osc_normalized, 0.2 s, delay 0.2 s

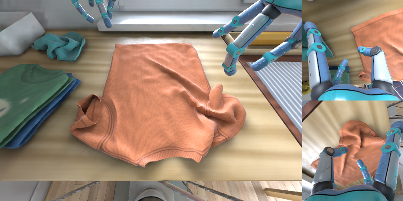R 295 -157 123, 0 2 -100, -23 97 3, 37, tips 0 -25 123, 95 0 109, 0 25 123, -93 0 111. L 528 149 117, -1 0 -100, 49 -87 0, 37, tips 0 25 123, 93 0 112, 0 -25 123, -94 0 110. Base. Head 0 56. Camera 148 0 240, 56 0 -83, 0 -100 0

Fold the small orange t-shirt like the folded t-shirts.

[-0.035, 0.211, -0.016, 0.008, 0.002, -0.065, 0.42, 0.000, 0.000, 0.000, 0.000, 0.000, 0.000, 0.000, 0.000, 0.000, 0.000, 0.000, 0.000, 0.016, -0.015, -0.036, 0.000, -0.002, -0.108, 0.45, 0.000, 0.000, 0.000, 0.000, 0.000, 0.000, 0.000, 0.008, 0.003, 0.000, 0.000, 0.000, 0.000, 0.000, 0.000, 0.000, 0.000]
